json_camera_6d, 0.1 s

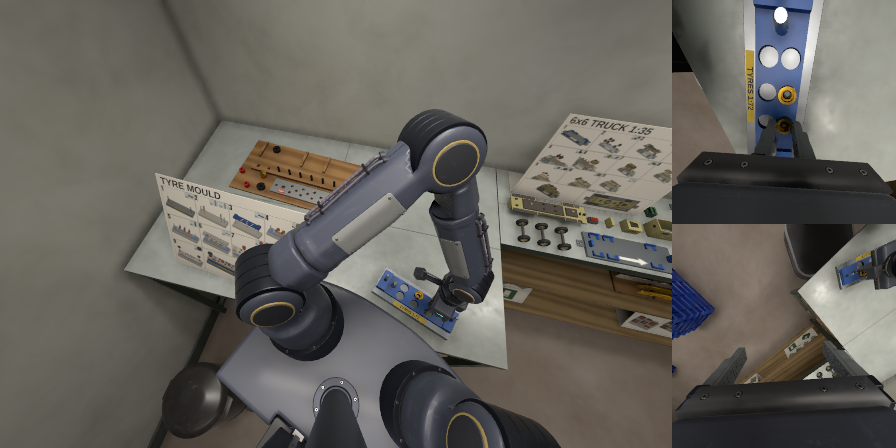R 558 210 360, 1 47 88, -62 -69 37, 110. L 276 224 731, 0 48 88, 56 -73 40, 23. Base. Head 35 61. Camera 1575, 0 -48 -88
{"right": {"position": [0.558, 0.210, 0.360], "rotation": [-0.784, 0.549, -0.290, -0.620, -0.689, 0.374], "gripper": 0.110}, "left": {"position": [0.276, 0.224, 0.731], "rotation": [-0.831, -0.490, 0.265, 0.557, -0.730, 0.395], "gripper": 0.023}, "base": [0.000, 0.000, 0.000], "head": [0.603, 1.073]}

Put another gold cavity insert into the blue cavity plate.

{"right": {"position": [0.558, 0.210, 0.360], "rotation": [-0.784, 0.549, -0.289, -0.620, -0.689, 0.375], "gripper": 0.110}, "left": {"position": [0.276, 0.223, 0.731], "rotation": [-0.831, -0.489, 0.266, 0.557, -0.731, 0.395], "gripper": 0.033}, "base": [0.000, 0.000, 0.000], "head": [0.601, 1.071]}
